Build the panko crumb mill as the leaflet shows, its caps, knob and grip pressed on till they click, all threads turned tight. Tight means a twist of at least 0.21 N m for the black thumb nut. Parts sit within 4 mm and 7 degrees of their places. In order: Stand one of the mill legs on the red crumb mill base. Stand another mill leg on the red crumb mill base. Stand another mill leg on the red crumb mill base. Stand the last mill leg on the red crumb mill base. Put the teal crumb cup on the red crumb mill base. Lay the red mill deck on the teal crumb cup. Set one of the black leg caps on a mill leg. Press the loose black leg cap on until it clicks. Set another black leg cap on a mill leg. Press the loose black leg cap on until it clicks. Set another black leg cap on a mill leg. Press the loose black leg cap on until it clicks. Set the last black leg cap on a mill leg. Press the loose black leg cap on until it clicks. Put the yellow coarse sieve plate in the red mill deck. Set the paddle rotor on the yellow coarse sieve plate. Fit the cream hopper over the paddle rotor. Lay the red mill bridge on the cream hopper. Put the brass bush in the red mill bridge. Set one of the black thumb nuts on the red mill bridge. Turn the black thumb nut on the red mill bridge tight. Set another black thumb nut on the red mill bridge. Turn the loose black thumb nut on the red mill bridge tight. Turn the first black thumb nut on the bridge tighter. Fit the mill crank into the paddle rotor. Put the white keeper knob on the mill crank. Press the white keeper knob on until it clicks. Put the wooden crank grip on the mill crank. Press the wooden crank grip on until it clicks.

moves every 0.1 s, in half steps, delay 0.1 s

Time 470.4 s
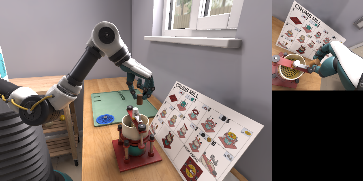C522 R506551364500600500599500515015t515532624i524562626m506562625r490543556l478542550e426557352

R498532496501500497500
R498538494501500497500
R498530496
R498516501
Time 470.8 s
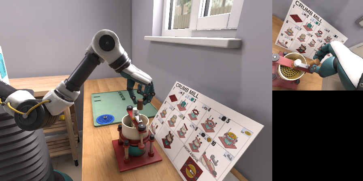C522 R507557363501600501599499515015t515532624i524562626m506562625r490543556l478542550e422562348

Rt500508498m500495498
hold
hold
hold
